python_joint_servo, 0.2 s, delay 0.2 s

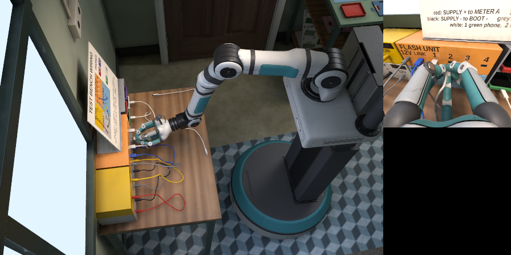R joints 9 80 87 -23 -69 150, 781 -21 908, 96 21 -16, -1 -59 -81, 7, tips 0 -10 145, 10 -4 146, 9 11 146, -6 8 146, -12 -6 146. Torso joints 848. Base. Camera 626 781 2360, -5 -49 -87, -99 11 0
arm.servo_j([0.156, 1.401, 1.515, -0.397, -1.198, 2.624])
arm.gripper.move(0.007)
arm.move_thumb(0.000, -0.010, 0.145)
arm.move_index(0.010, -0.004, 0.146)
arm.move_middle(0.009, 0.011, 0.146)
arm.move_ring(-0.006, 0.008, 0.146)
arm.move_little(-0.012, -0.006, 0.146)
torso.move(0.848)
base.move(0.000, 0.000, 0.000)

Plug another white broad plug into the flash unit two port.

arm.servo_j([0.155, 1.400, 1.515, -0.395, -1.197, 2.622])
arm.gripper.move(0.000)
arm.move_thumb(0.000, -0.003, 0.141)
arm.move_index(-0.001, 0.000, 0.139)
arm.move_middle(0.000, 0.001, 0.138)
arm.move_ring(0.002, -0.003, 0.138)
arm.move_little(0.000, 0.001, 0.138)
